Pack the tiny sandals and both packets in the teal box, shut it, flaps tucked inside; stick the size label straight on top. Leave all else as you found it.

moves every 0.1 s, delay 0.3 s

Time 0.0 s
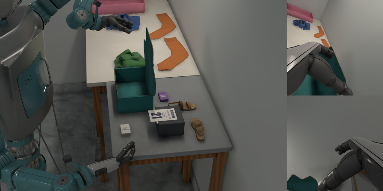C537 R477725480523489597597500477096t515488623i521606624m504606625e377740469 L486678599593535487495476403096t515512623i521394624m504394625e448632644

hold
R500497500 L500497500
R500490500e500491501 L499490500e498491501
R500482500e501481502 L499482500e497484501
R499475500e501476502 L499476500e496480502
R499473500e500477500 L499473501e495480503
R500476500e500478501 L500476500e496481503
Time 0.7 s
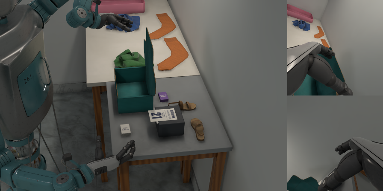C537 R477722480523489597597500477096t515488623i521606624m504606625e377739469 L486675599593535487495476403096t515512623i521394624m504394625e447631644

R500480500e501478501 L500480500e498482501
R500481500e501478502 L501481500e498482501
R500480500e501478501 L501479500e498482501
R501483500e501478502 L501483500e499483500
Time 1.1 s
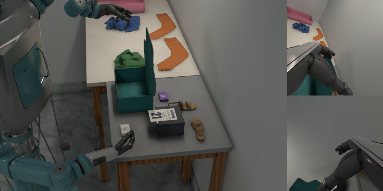C537 R477711480523489597597500477096t515488623i521606624m504606625e378727470 L486664599593535487495476403096t515512623i521394624m504394625e445621645

R501490500e501482503 L501490500e501487499
R500497500
R500501500
hold
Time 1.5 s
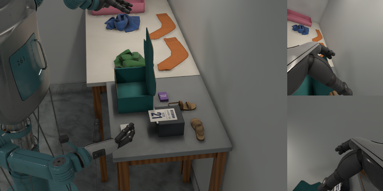C537 R477704480522489597597500477096t515488623i521606624m504606625e378719470 L486657599593535487495476403096t515512623i521394624m504394625e445615645

hold
hold
R499500499499500500500
R497505495495500500500 L500500500
R491513489489499501500e491496484
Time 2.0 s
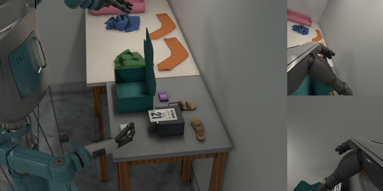C537 R477704480523489597597500477096t515488623i521606624m504606625e378717471 L486657599593535487495476403096t515512623i521394624m504394625e445613645

R484521481481499503500e484492473
R478528473475498504500e479487466
R472531466471496504500e477482461
R468532462469494505500e476478460
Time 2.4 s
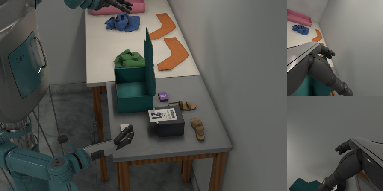C537 R475707478522497597598499478096t515488623i521606624m504606625e376717468 L487657599593535487495476403096t515512623i521394624m504394625e445614645

R467528461470493505500e477475462
R469522464473492505500e480475467
R474516469478493505500e485477474
R481510478485495504500e490483483 L500500500
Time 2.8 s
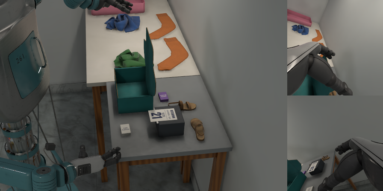C537 R462723462515543589599497485096t515488623i521606624m504606625e364707448 L486657599593535487495476403096t515512623i521394624m504394625e445613645

R490504488493497502500
hold
R500500500
hold
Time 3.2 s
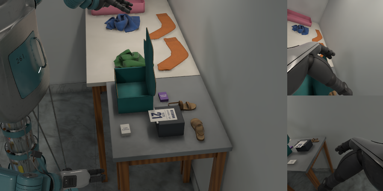C537 R452730450505565576600500494096t515488623i521606624m504606625e360700441 L486657599593535487495476403096t515512623i521394624m504394625e445613645

hold
R500500500 L500501500
L500508502497498503500
L498522505491495509500
L495539508484492516500e500514513
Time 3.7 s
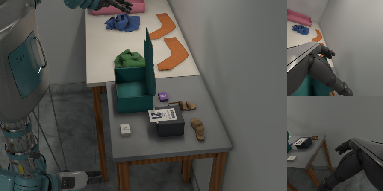C537 R451730449504567575600500495096t515488623i521606624m504606625e360700441 L486657599593535487495476403096t515512623i521394624m504394625e445613645

L490554509477487522500e499518517
R500500500499500500500 L481564508471480527500e499526521
L469569505466472532500e497532525
L459568500463463535500e493534529
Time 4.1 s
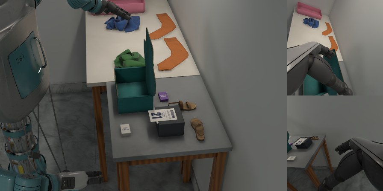C537 R451730449504566575600500495096t515488623i521606624m504606625e360700441 L484673602585551488514456411096t515512623i521394624m504394625e446619650

L452560492461455537500e488536530
L451548484461447538500e482535532
L458532478464440539500
L472518476468436539500
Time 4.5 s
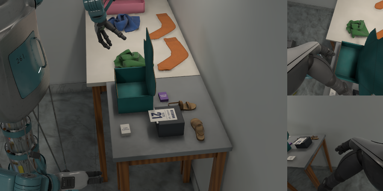C537 R451730449504567574600500495096t515488623i521606624m504606625e359700441 L467702602557581490575443466096t515512623i521394624m504394625e443634661

L488507479472435538500
L504501486477437536500
L517498495481442533500
L524499503485449529500
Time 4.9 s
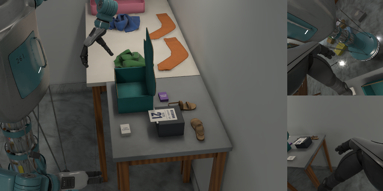C537 R451730449504567574600500495096t515488623i521606624m504606625e359700441 L453712593523596484585489552096t515512623i521394624m504394625e436644670

L525501509489457523500
L521502511492467517500
L514502510495479511500
L507501505497491505500
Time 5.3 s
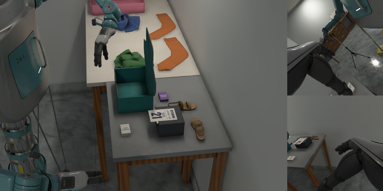C537 R451730449504567574600500495096t515488623i521606624m504606625e359700441 L459712591498594467514533593096t515512623i521394624m504394625e424651679

hold
L501500500500500499500
hold
hold
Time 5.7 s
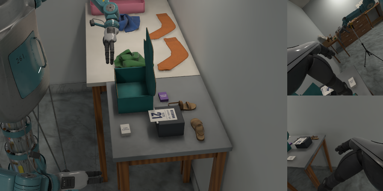C537 R451730449504567574600500495096t515488623i521606624m504606625e359700441 L464712594494591459485540591096t515512623i521394624m504394625e419652682

L500499499
L501498497499500500500
L503497492497499499500
L505495487495498499500
L506492482493497499500
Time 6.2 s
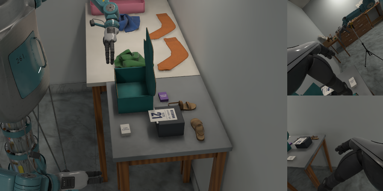C537 R451730449504567574600500495096t515488623i521606624m504606625e359700441 L464712594495591459485539591096t515512623i521394624m504394625e419652682

L508490478492495498500
L511489475490494498500e508509495
L512488473489493499500e508515494
L513488472489491500500
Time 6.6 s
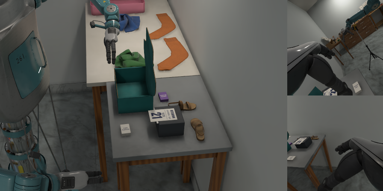C537 R451730449504567574600500495096t515488623i521606624m504606625e359700441 L466710588497588453483546587096t515512623i521394624m504394625e421653681

L514489472488489501500
L515491473489487503500
L515495476490486505500
L514499480491485508500
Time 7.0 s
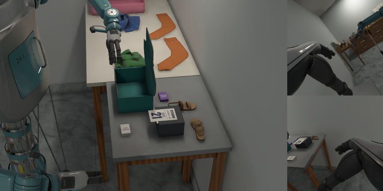C537 R451730449504567574600500495096t515488623i521606624m504606625e359700441 L471705577504580441475558577096t515512623i521394624m504394625e425658678

L513505485493484511500
L511510489495484513500
L507516493497485515500e491534492
L502521497499486517500e486536492
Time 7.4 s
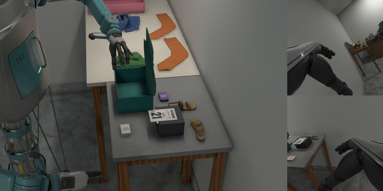C537 R451730449504567574600500495096t515488623i521606624m504606625e359700441 L479702565512571431453566559096t515512623i521394624m504394625e428670673

L496526501500488519500e482534493
L491527504501490520500e480531494
L486528507502493521500e477528495
L482527508502496520500e475526495
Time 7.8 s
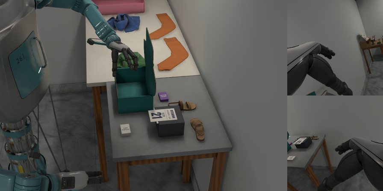C537 R451730449504567574600500495096t515488623i521606624m504606625e359700441 L481708563511571430431556546096t515512623i521394624m504394625e425680670

L479524509501497519500e475522496
L477521509500499518500e475518497
L478517509500500516500e477515498
L479514509500501514500e479512498
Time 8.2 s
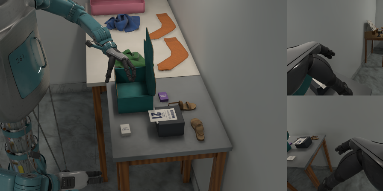C537 R451730449504567574600500495096t515488623i521606624m504606625e359700441 L474721566494573432412528538096t515512623i521394624m504394625e413694668

L481511508500501512500e481509499
L484508507499501509500e484506499
L488506505499501506500e488505499
L492503503500501504500e493503499
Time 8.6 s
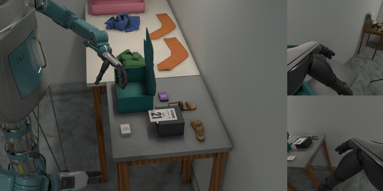C537 R451730449504567574600500495096t515488623i521606624m504606625e359700441 L464728570478570432408507538096t515512623i521394624m504394625e404700667

hold
L499500500
hold
hold
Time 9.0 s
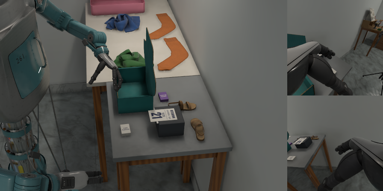C537 R451730449504567574600500495096t515488623i521606624m504606625e359700441 L459730572471567432408500539096t515512623i521394624m504394625e400701667

hold
B501500503
B502499510
B504498519
B507497529
B509496538
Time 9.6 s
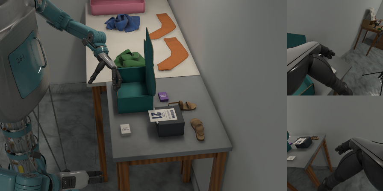C537 R452730450503567574600500496096t515488623i521606624m504606625e360700441 L459730572472567432408500538096t515512623i521394624m504394625e400701667

B511495546
B513495554
B514495561
B516494567
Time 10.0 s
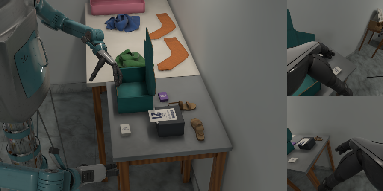C537 R468730459494567574600500507096t515488623i521606624m504606625e378700438 L460730581480567429404500527096t515512623i521394624m504394625e390701668

B517493572
B518493575
B518493577
B519493579
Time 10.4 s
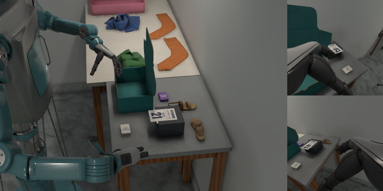C537 R492730478479567571596500528096t515488623i521606624m504606625e408700440 L459730596495567426400500507096t515512623i521394624m504394625e373701667

B519494580
B518494578
B518493576
B517493572
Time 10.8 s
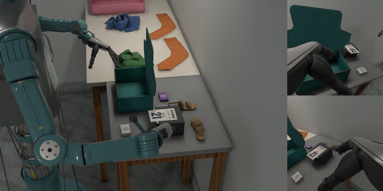C537 R515730507463567564587500550096t515488623i521606624m504606625e442700450 L455730614513567427402500483096t515512623i521394624m504394625e354701662

B516494568
B514495562
B513495556
B511495548
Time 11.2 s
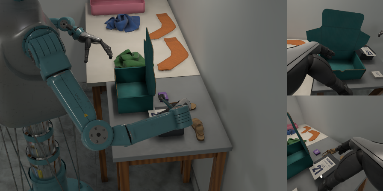C537 R529730538449567554573500568096t515488623i521606624m504606625e471700466 L447730629529567432408500461096t515512623i521394624m504394625e338701653

L500500500 B509496540
B507497532
B506498523
B503499512
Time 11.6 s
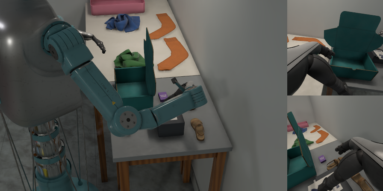C537 R534730558442567547563500578096t515488623i521606624m504606625e485700478 L440730637538567436414500449096t515512623i521394624m504394625e330701647

hold
hold
hold
hold
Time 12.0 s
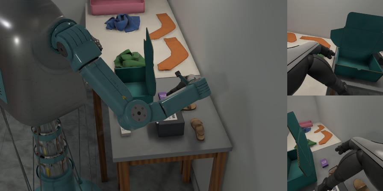C537 R536730567440567543559500581096t515488623i521606624m504606625e493700485 L437730640541567439417500444096t515512623i521394624m504394625e325701643

R497509511501495496500t500501501i500499501m500498500
R494518522502489491500t500507501i500493501m500493500
R493526532501484488500t500511501i500488501m500488500
R493530537499482486500t500508501i500493501m500488500
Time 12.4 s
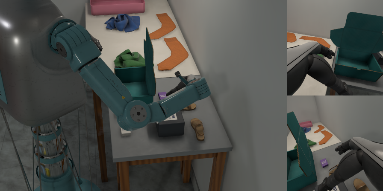C537 R536731567440567543558499581096t515488623i521606624m504606625e493700485 L437730640541567438417500444096t515512623i521394624m504394625e325701643

R494531540497481485500t500506500i500495500m500495500
R495530540496481485500t500502500i500499500m500501500
R496529540495482484500t500508501i500495500m500499500
R497528540495483483500t500502500i500499500m500497500
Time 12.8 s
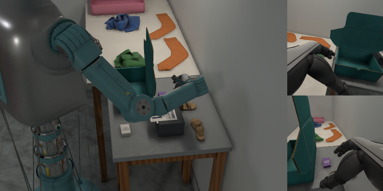C537 R532744583445579527532490594081t515498624i521595626m504594625e497703503 L437730640541567439417500444096t515512623i521394624m504394625e325701643

R497527540495484482500t500506500i500498500m500498500
R497526539495485481500t500512500i500494501m500496500
R497522536496487482500t500498500i500500499m500499500
R498518530498489484500i500501500
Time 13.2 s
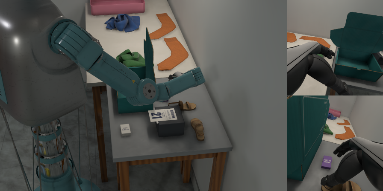C537 R531757599461592509505493600074t515503625i521592626m504592625e500701525 L437730640541567439417500444096t515512623i521394624m504394625e325701643

R498514523499491488500m500501500
R499510516499494492500
R500505508500497495500
R500502503500499498500
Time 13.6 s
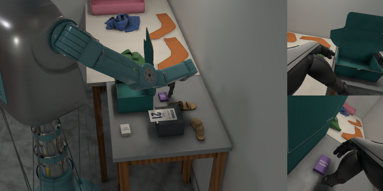C537 R531765611480598501488497599073t515504625i521591626m504591625e499697538 L437730640541567439417500444096t515512623i521394624m504394625e325701643

hold
hold
R492511500
R486521499t500502500i500499500m500498500
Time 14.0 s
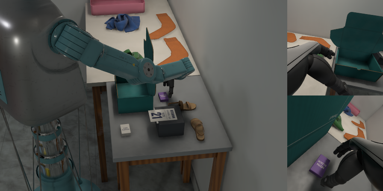C537 R531767614486599499483498599075t515502625i521592626m504592625e498695544 L437730640541567439417500444096t515512623i521394624m504394625e325701643

R486523499t500501500i500500499m500499500
R492517500t500506500i500497500m500498500
R496511500t500499500i500501500m500499500
Rt500504500i500497500m500498500
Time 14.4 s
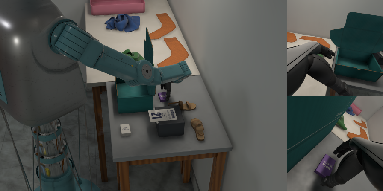C537 R527773614486599499483498599073t515503625i521591626m504591625e495698545 L437730640541567439417500444096t515512623i521394624m504394625e325701643

Rt500499500i500499500m500499500
Rt500501500m500497500
Rt500503500i500495500m500495500
hold
Rt500503500m500495500
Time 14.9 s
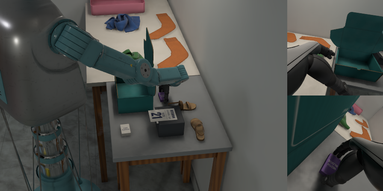C537 R526776614486599500483498599069t515505625i521589625m504589625e495697546 L437730640541567439417500444096t515512623i521394624m504394625e325701643

Rt500503500i500495500m500495500
Rt500503500i500495500m500495500
Rt500503500i500495500m500495500
Rt500499500i500501500m500495500
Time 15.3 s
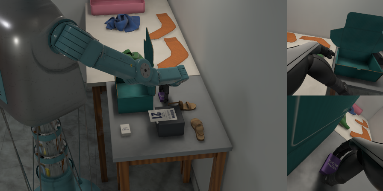C537 R526776614486599499483498599062t515508625i521584625m504585625e495697546 L437730640541567439417500444096t515512623i521394624m504394625e325701643

Ri500501500m500495500
Rt500503500i500498500m499500500
Rt500509500i500494500m500499500
Rt500514499i500491499m500498500
hold
Rt501513499i500492499m500496500
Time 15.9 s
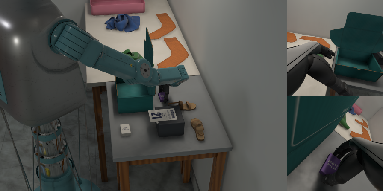C537 R526776614486599499483498599058t515508625i521581626m504581625e495697546 L437730640541567439417500444096t515512623i521394624m504394625e325701643

hold
hold
R507487501
R514473499
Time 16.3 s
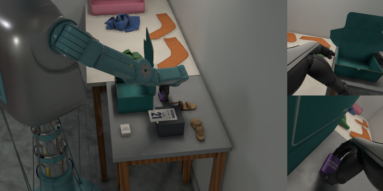C537 R526776614486599499483498599056t515510625i521580625m504581625e495697546 L437730640541567439417500444096t515512623i521394624m504394625e325701643

R516466485498503503500
R513467468496506507500
R509470456495508509500
R506473452495508510500
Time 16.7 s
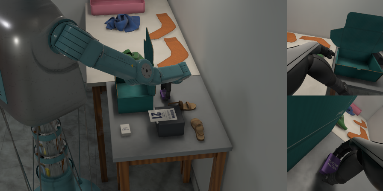C537 R529771614486599499483498599056t515510625i521580625m504581625e496697544 L437730640541567438417500444096t515512623i521394624m504394625e325701643

R501475450495508510500e507500451
R498475450495508510500e505498450
R494476450496508509500e501497449
R490478450496508509500
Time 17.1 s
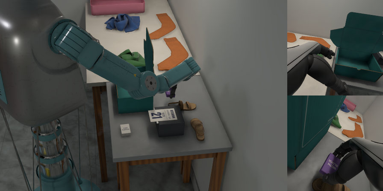C537 R532758597475597495494504600056t515510625i521580625m504581625e501699525 L437730640541567438417500444096t515512623i521394624m504394625e325701643

R484479451497508508500
R478481452497508506500
R471484456498508505500
R465487461498508504500
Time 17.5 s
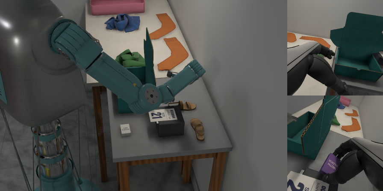C537 R530747576463593492505510599056t515510625i521580625m504581625e502698503 L437730640541567438417500444096t515512623i521394624m504394625e325701643

R457491471499508502500
R450495484500509500500
R448500502501509499500
R450504518501510498500
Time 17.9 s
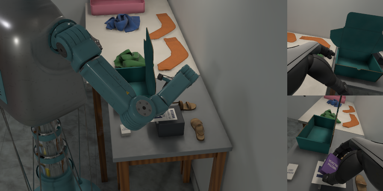C537 R518740557456590494516514598056t515510625i521580625m504581625e495693479 L437730640541567438417500444096t515512623i521394624m504394625e325701643

R458507532501510498500e481525508
R465509541502510497500e482537523
R474509548502509497500e484541535
R480508551502509498500e485540543
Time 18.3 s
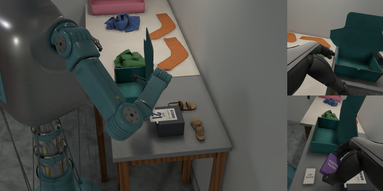C537 R497740556458591501530513595056t515510625i521580625m504581625e485690466 L437730640541567438417500444096t515512623i521394624m504394625e325701643

R484508553501509498500e485537548
R486508553501509498500
R491507554501509499500
R495507554501509499500
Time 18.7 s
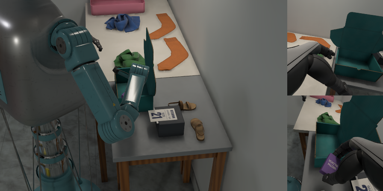C537 R484744579462592509545509589056t515510625i521580625m504581625e476711485 L437730640541567439417500444096t515512623i521394624m504394625e325701643

R497507555501508499500
R497507555501508499500
R498511553501508500500e494504547
R498516547501508500500e506497538
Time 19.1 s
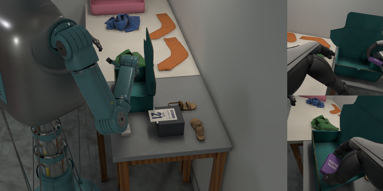C537 R481747599465592514555508583056t515510625i521580625m504581625e472718502 L437730640541567439417500444096t515512623i521394624m504394625e325701643

R500528530e509495520
R501539513501503499500e501498506
R501543502e498501499
R500540498e503499497
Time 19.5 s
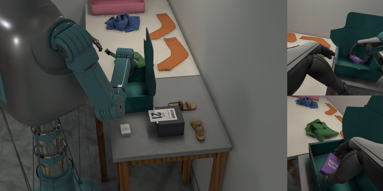C537 R479753624467592519565507576056t515510625i521580625m504581625e472719525 L437730640541567439417500444096t515512623i521394624m504394625e325701643

R501532498500500500500e504499498
R501522499t501509499i499494499e501500500
R500513499t500503500i500498500m500499500
Rt500499500i500501500m500501500
